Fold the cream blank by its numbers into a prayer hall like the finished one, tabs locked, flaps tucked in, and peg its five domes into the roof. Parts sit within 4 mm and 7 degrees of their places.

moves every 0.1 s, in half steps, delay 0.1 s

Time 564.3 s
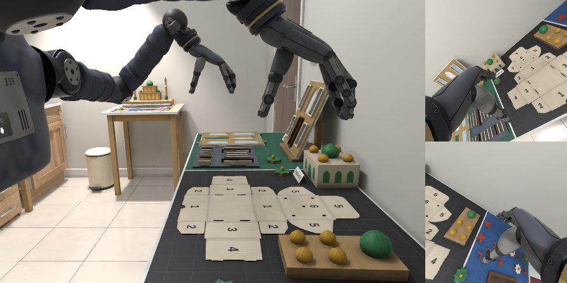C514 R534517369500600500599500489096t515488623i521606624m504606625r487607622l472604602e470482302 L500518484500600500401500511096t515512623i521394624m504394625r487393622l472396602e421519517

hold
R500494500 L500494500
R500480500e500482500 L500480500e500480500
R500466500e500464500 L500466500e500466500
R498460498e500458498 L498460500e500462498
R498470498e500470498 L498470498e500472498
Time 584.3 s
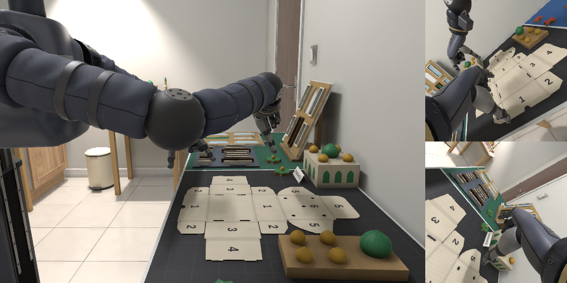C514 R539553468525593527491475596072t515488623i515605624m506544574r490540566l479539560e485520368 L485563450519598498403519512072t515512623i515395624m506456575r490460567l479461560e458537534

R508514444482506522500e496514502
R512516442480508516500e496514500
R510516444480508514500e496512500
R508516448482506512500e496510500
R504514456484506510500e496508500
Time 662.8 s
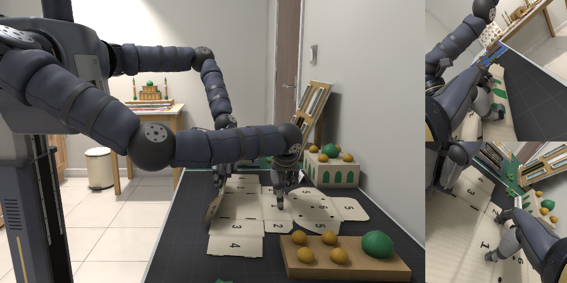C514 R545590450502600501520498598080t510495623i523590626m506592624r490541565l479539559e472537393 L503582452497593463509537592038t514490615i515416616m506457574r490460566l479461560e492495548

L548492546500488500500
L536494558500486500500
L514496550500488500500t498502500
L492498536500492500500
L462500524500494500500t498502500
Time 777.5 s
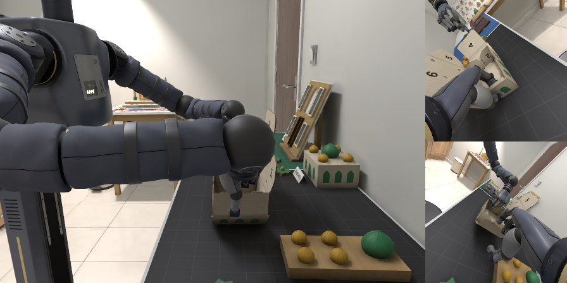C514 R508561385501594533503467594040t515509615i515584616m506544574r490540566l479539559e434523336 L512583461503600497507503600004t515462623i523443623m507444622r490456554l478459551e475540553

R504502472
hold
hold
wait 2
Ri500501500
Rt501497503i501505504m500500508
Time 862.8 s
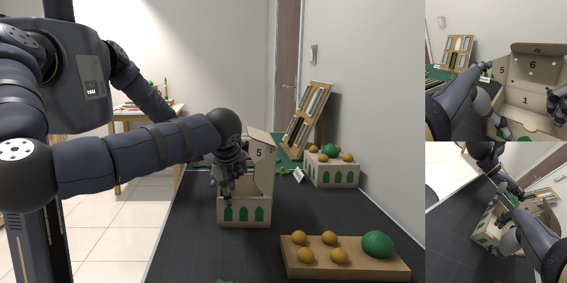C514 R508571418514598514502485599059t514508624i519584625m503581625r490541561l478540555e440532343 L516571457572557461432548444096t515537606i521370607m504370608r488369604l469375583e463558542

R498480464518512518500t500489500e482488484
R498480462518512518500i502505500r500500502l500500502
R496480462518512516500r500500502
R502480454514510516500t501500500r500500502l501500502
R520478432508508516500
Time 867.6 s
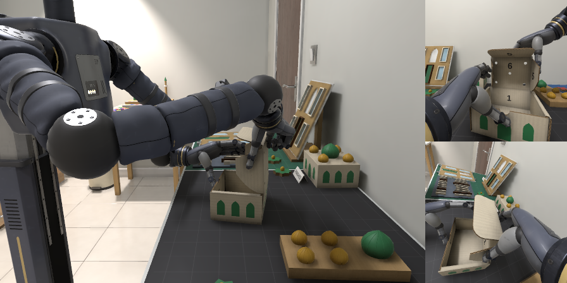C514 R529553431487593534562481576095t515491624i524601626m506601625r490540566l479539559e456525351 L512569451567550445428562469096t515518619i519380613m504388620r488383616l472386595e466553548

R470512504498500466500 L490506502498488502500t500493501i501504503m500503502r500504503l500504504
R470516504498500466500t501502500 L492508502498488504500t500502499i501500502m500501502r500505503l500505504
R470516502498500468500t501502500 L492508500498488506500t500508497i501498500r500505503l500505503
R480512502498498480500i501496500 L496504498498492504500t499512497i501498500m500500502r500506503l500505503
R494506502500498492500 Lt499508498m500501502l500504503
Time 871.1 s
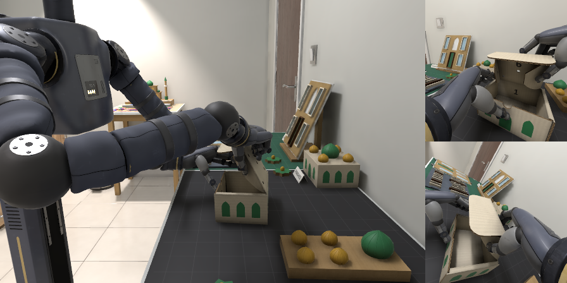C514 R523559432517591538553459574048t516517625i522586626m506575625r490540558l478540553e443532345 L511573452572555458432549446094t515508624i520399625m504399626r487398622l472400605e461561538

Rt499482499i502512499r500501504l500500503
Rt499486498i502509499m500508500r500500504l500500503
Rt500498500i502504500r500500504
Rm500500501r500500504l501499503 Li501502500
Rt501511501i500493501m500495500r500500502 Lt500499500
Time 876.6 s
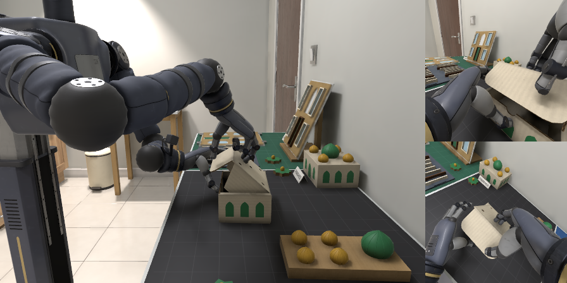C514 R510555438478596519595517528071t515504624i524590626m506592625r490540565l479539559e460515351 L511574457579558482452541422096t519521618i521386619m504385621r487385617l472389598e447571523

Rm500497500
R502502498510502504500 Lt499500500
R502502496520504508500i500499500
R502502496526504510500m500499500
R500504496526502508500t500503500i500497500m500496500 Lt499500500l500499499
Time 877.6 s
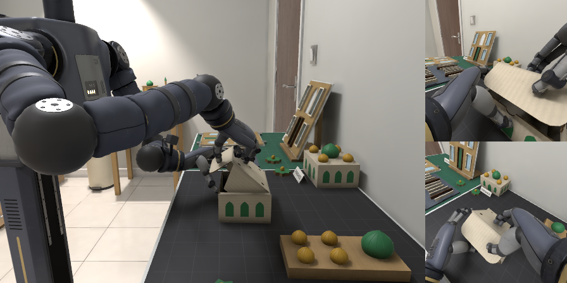C514 R511558438484590540595504530047t516520624i523581625m506583624r490540564l478539558e450521345 L510574457579559482452541422096t518521618i521386619m504385621r487385617l472390599e447571523

R500514500508492474500t498483501i501504500m500501501r500500502l500500502e470512484
R500514500508492474500t498483501m500502501r500500502 Lt498499500
R500514498508492472500t498491500i500499500m500499501r500500501
R498514498508492472500t498496500i500499500
R498516498508492472500t499506500m500499500
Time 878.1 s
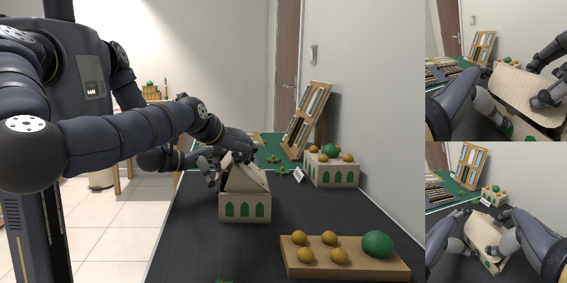C514 R512561438504589546591477535058t515508624i524581625m506582626r490540565l479539559e442526341 L511574457579558482452541422096t516520618i521386619m504385621r487385617l471387596e447571523

R494520500502494472500t500513499i500498500m500498499r500500499l500500499
R488522502492498472500i500497500m500497499r500500498
R486522504482504476500i500496500l500500498
R486520506478506482500i499494500m500496500r500500498
R492512506478508498500t499504500m500495499
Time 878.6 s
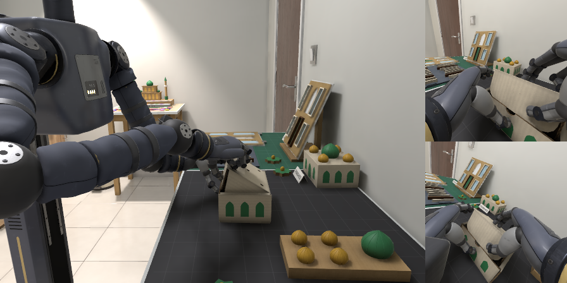C514 R510565438524587544582458539048t516516624i524580625m506580625r490540564l478539558e434534341 L511574457579558482452541422096t515520618i521386619m504385621r487385617l471387596e447571523

R496502504478508516500t499504500i500494499m500495499
R498498502478506526500t499504500i500496500r500501499l501500499
R496498504476504528500
R496498504476504526500t500499500i499500500m500499500r500500499l500500499
R496498504478502524500i500501500m500501500r500499501l499500501
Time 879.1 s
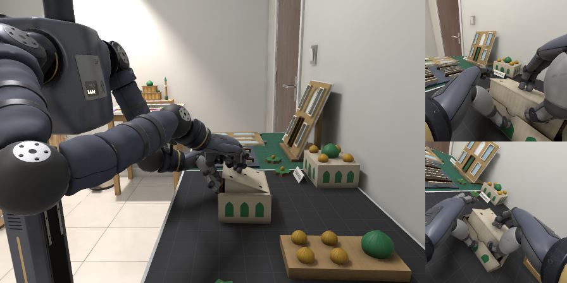C514 R509567439515596524588476541040t515521624i524575625m506576624r490541562l479539556e443533345 L511574457579558482452541422096t515520618i521386619m504385621r487385617l471387596e447571523

R496498504480502524500t501496500i500502500m500503500
R496498504480502524500t500499500i500499500m500501500l500500501
R498502502480500520500t500498500i500501500m500501500e542478526
R498508502482498514500t500497500i500502500m500503500
R496512502482496512500t500496500i500503500
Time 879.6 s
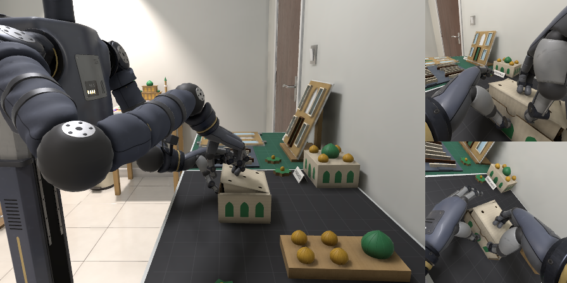C514 R507566439496600507591500542045t515518624i523578625m506578625r490540563l478539557e455528352 L510574457579559482452541422096t515520618i521386619m504385621r487385617l471387596e447571523

R496514502484496512500i500503500
R500512502486496514500
R502512502490496516500
R502506502494498512500 Lt500500501
R502502500
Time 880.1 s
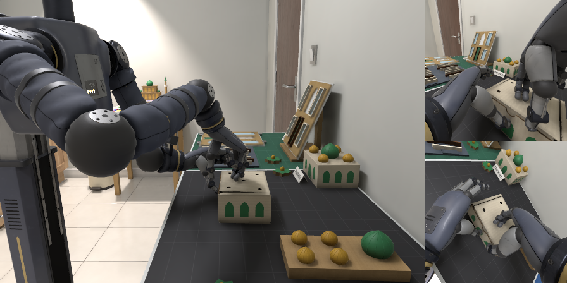C514 R506569439483598492588518544052t515514624i523582625m507581625r490540563l478539557e461526358 L510574457579558482452541422096t515521618i521386619m504385621r487385617l471387596e447571523

R514488498500500502500i500499500
R534474496502498502500 Lt501499500
R552472496504494504500t500499500r500500501
R562484494504492506500r500500502l501500501
R574492492504492506500t500498501m500501501
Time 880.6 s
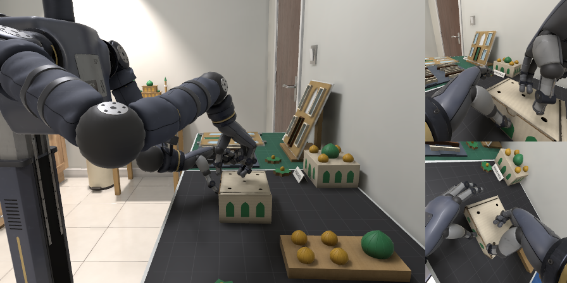C514 R512565438479597492586522545052t515514624i523582625m506581625r490540563l478539557e464523360 L511574457579559482452541422096t515520619i521386619m504385621r487385617l471387596e447571523

R578496490506494506500l501500502
R554498494504496504500t500499500r500500501
hold
R502500500
hold
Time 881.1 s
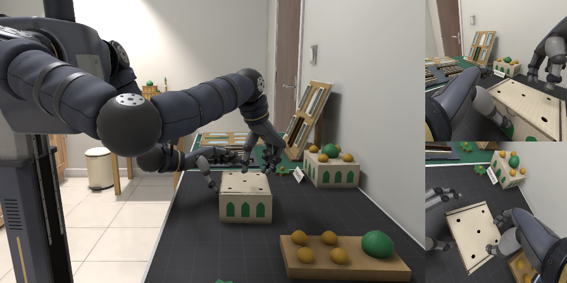C514 R527564437475597494583525551055t515512624i523582625m507582625r490540566l479539559e469521365 L511574457579559482452541422096t515520618i521386619m504385621r487385617l471387596e447571523

R500500498500502498500t500504500i500497500m500496500 L498500500
R508486488500512494500t500505500i500498500m500498499 L484500502e480510500
R516470474500524488500t501517498i500492499m500492498r500501498l500500498e492484478 L466498508e460516504
R522464464500530482500t500502500i500499500m500499500r500501500l500499500e488482472 L468482534e462512528
R522470458500532482500t500512498i500493499m500493499r500500499l500500499 L484464566e458508554
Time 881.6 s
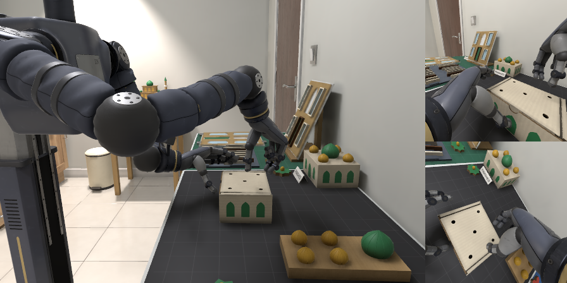C514 R529561434479598495588521543044t515519624i523578625m507578624r490540565l479539559e468520363 L507574457579559482452541422096t515520618i521386619m504385621r487385617l471387596e443573524

R526476458500532482500t499493501i500501501m500501501r500500501l500500501 L506462588e446506564
R528478458500532482500 L520468594e460498572
R526480456500532482500 L528476594
R524484456500530484500 L534480592
R516490470500520490500t500499500m500501500 L538482592
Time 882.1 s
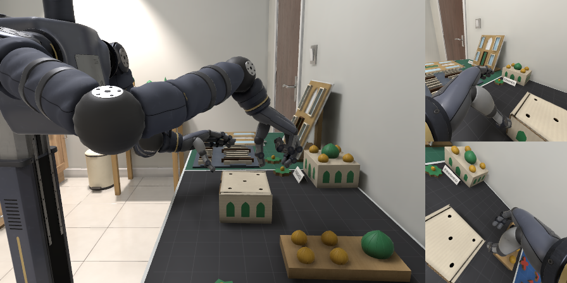C514 R536555423495600500599505515044t515517624i523577626m507576625r490540566l479539559e464518357 L509566479579559482452541423096t515520618i521386619m504385621r487385617l471387596e434572541

R506496490500508496500 L538482592
L536482592e504454584
L536482590
R500500500 L534484584
L530486574
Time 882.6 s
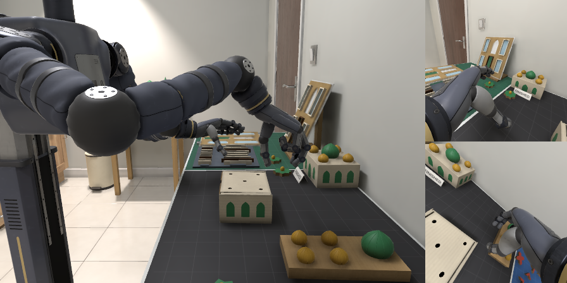C514 R538553419500600500600500506045t515516624i523577626m507577625r490541566l479539559e463518356 L518561503579558482452541423096t515520618i521386619m504385621r487385617l471387596e434561563

L518490546
L506496516
hold
L500500498
R500502498 L500500500
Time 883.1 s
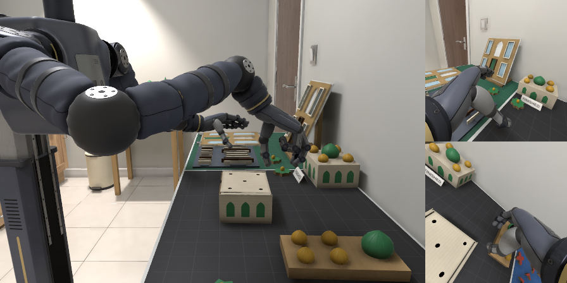C514 R539553419500600500600500506045t515516624i523577626m507577625r490541566l479539559e463518356 L523559514579558482452541422096t515520618i521386619m504385621r487385617l471387596e433555572

R504514476500494500500
R506528450500488500500
R508532440500478500500
R506528446500470500500
R506524452502466500500
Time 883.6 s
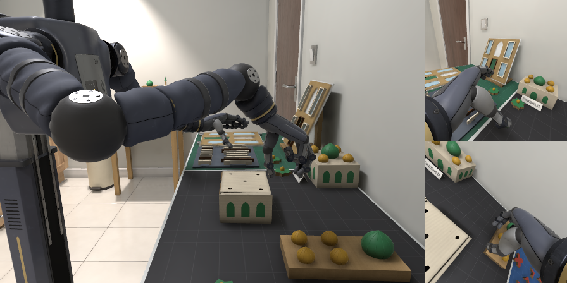C514 R540558411500600500599500515045t515516624i523577626m507577625r490541566l479539559e458519351 L523559514579558482452541422096t515520618i521386619m504385621r487385617l471387596e433555572

R506526456502464500500
R506526456500464500500
R506528456500464500500
R506534460500466500500
R506538466500466498500
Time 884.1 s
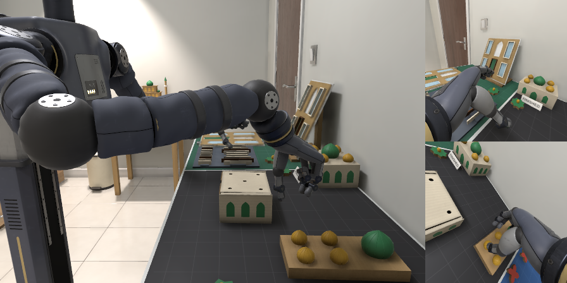C514 R541564400499600500590501543045t515516624i523577626m507577625r490541566l479539559e453519346 L523559514579558482452541422096t515520618i521386619m504385621r487385617l471387596e433555572

R504546474500474498500e498510502
R502554482500486500500
R500540490
hold
hold
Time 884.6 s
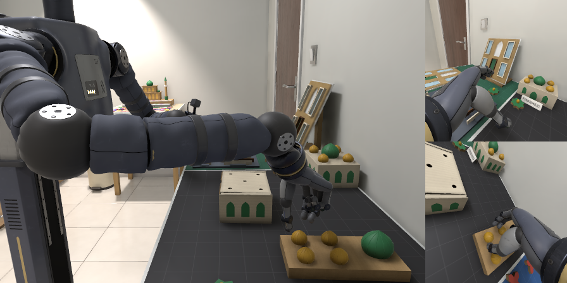C514 R542577392499600500579500561046t515516624i523577626m507577625r490541566l479539559e452523347 L523559514579559482452541422096t515520618i521386619m504385621r487385617l471387596e433555572

hold
hold
hold
R500522500
R498542498
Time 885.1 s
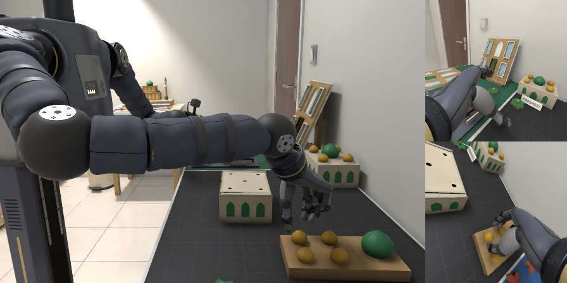C514 R542577392500600500579500561046t515516624i523577626m507577625r490541566l479539559e452523347 L523559514579558482452541422096t515520618i521386619m504385621r487385617l471387596e433555572

R498542500
R500526500
R500512500
hold
R500500500
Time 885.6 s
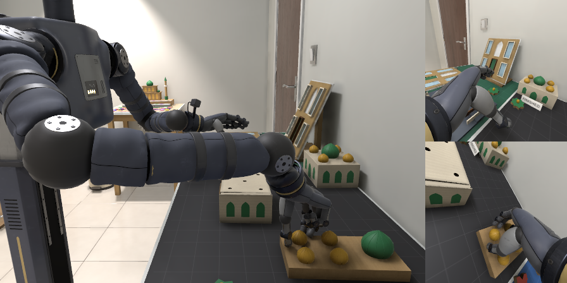C514 R542585392499600500579500561046t515516624i523577626m507577625r490541566l479539559e451526348 L523559514579558482452541422096t515520618i521386619m504385621r487385617l471387596e433555572

R500500500t500504500i500495500m500496500
Rt500505500i500494500m500495500
Rt500505500i500494499m500495500
Rt500504500i500499499m500495500
Rt500504500m500495500
Rt500504500m500495500
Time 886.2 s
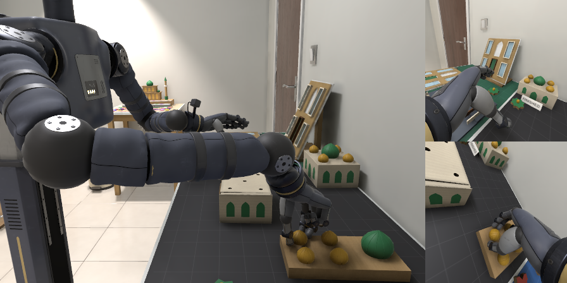C514 R542585392500600500579500561034t515522624i523571625m507571625r490541566l479539559e452526348 L523559514579558482452541422096t515520618i521386619m504385621r487385617l471387596e433555572

Rt500504500m500495500
Rt500505500i500501500m500495500
Rt500504499i500499500m500498499
Rt501511497i500495499m499495497r500500498l500500498
Rt501518494i499491498m499492496r500500497l501500497
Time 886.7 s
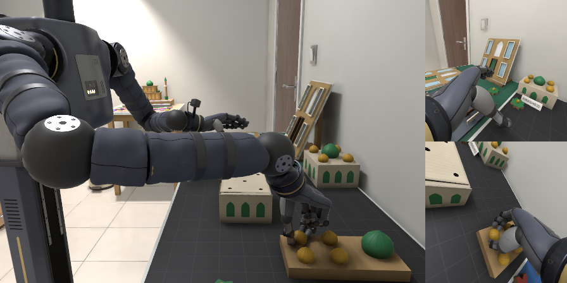C514 R542585392500600500579500561030t515525625i523573625m507567626r490541566l479539559e451526348 L523559514579558482452541422096t515520618i521386619m504385621r487385617l471387596e433555572

Rt501518495m500490497
R500496500i499495499m500488496r500500497l501501497
R500480500m500487496r500500497
R500460502l500500498
R500430502t500516495r500500497l500500498
